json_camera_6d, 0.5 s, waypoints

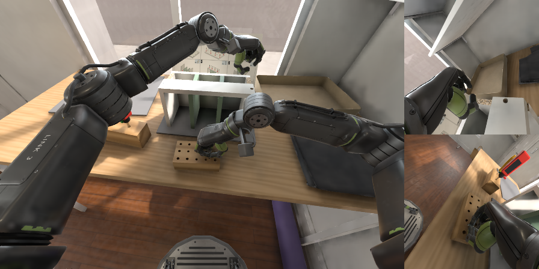R 24 72 494, 0 68 73, -97 -16 15, 0, tips 18 37 105, 20 53 107, 6 44 68, -10 40 60, -21 40 55. L 171 -229 519, 41 46 79, -80 60 6, 7, tips 18 -31 106, 18 -63 108, 6 -44 74, -9 -40 66, -21 -39 59. Base. Head 0 47. Camera 453, 0 -68 -74
{"right": {"position": [0.024, 0.072, 0.494], "rotation": [-0.224, 0.713, -0.664, -0.975, -0.164, 0.153], "gripper": 0.000, "thumb": [0.018, 0.037, 0.105], "index": [0.020, 0.053, 0.107], "middle": [0.006, 0.044, 0.068], "ring": [-0.010, 0.040, 0.060], "little": [-0.021, 0.040, 0.055]}, "left": {"position": [0.171, -0.229, 0.519], "rotation": [0.441, 0.656, -0.613, -0.800, 0.597, 0.062], "gripper": 0.007, "thumb": [0.018, -0.031, 0.106], "index": [0.018, -0.063, 0.108], "middle": [0.006, -0.044, 0.074], "ring": [-0.009, -0.040, 0.066], "little": [-0.021, -0.039, 0.059]}, "base": [0.000, 0.000, 0.000], "head": [0.001, 0.823]}

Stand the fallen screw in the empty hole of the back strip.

{"right": {"position": [0.023, 0.068, 0.489], "rotation": [-0.224, 0.713, -0.664, -0.975, -0.164, 0.153], "gripper": 0.000, "thumb": [0.018, 0.039, 0.104], "index": [0.020, 0.050, 0.106], "middle": [0.006, 0.044, 0.064], "ring": [-0.011, 0.041, 0.058], "little": [-0.021, 0.041, 0.052]}, "left": {"position": [0.171, -0.229, 0.519], "rotation": [0.441, 0.655, -0.613, -0.800, 0.597, 0.062], "gripper": 0.007, "thumb": [0.018, -0.032, 0.106], "index": [0.018, -0.062, 0.108], "middle": [0.006, -0.044, 0.074], "ring": [-0.010, -0.040, 0.065], "little": [-0.021, -0.039, 0.059]}, "base": [0.000, 0.000, 0.000], "head": [-0.001, 0.822]}
